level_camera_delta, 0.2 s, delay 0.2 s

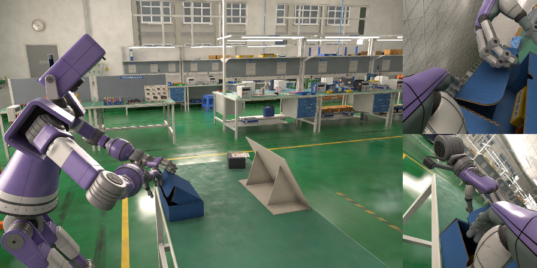R -233 580 1267, 21 93 29, 20 -34 92, 55, tips 15 12 125, 21 82 125, 4 81 125, -12 82 122. L -174 561 1397, 76 63 -15, -41 65 64, 73, tips 15 -3 124, 21 -92 126, 4 -91 125, -13 -92 122. Base. Camera 691, 0 24 97, 100 2 0

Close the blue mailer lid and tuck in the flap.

R509504503500500500499t500500500m500500500r500501500 L500500500500500500499t500501500i500503500m500499500r500500500 B500500500
